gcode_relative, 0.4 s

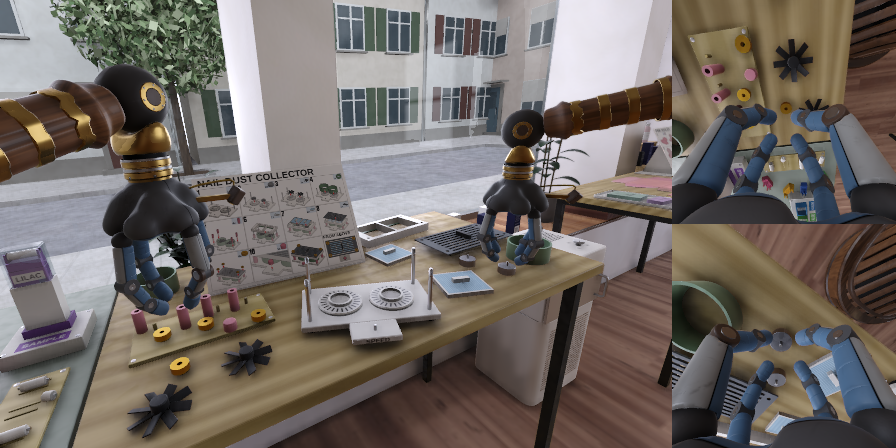R 415 -477 55, 0 0 -100, 26 97 0, 52, tips 0 -36 179, 36 0 178, 0 36 178, -36 0 178. L 516 222 136, -1 1 -100, -83 -56 0, 36, tips 0 27 179, 28 0 179, 0 -28 179, -28 0 179. Base. Camera 8 219 378, 83 -47 -31, -51 -86 -6

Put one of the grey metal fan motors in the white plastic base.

T1 G91 G1 X0.3 Y-5.6 Z-29.5 A-0.2 B0.3 C-0.3 S42.8
T1 M100 (thumb) 0.0 6.5 0.1
T1 M100 (index) -4.4 0.0 1.0
T1 M100 (middle) 0.0 -4.4 0.9
T1 M100 (ring) 4.4 0.0 0.9
T2 G91 G1 X0.0 Y0.0 Z0.0 A0.0 B0.0 C0.0 S36.3
